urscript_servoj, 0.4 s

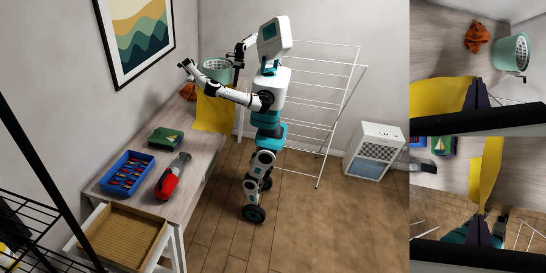R joints 139 43 -104 125 136 -68 73, 294 -59 305, -1 36 -93, 4 -93 -36, 2. L joints 107 16 -96 58 -45 70 39, 578 -42 299, 1 -65 -76, 1 -76 65, 2. Torso joints 402. Base. Camera -74 1512 1111, 28 -73 -62, -93 -36 0
servoj([2.4326, 0.7553, -1.8224, 2.1814, 2.3753, -1.1789, 1.2693]) # right
rq_move(251) # right
servoj([1.8634, 0.2849, -1.6746, 1.0114, -0.7893, 1.2252, 0.6807]) # left
rq_move(251) # left
set_torso([0.402])
set_base([0.000, 0.000, 0.0000])

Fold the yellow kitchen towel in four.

servoj([2.4129, 0.7147, -1.7496, 2.1142, 2.4276, -1.1166, 1.2795]) # right
rq_move(255) # right
servoj([1.8884, 0.3655, -1.6323, 0.9919, -0.7523, 1.3160, 0.6328]) # left
rq_move(255) # left
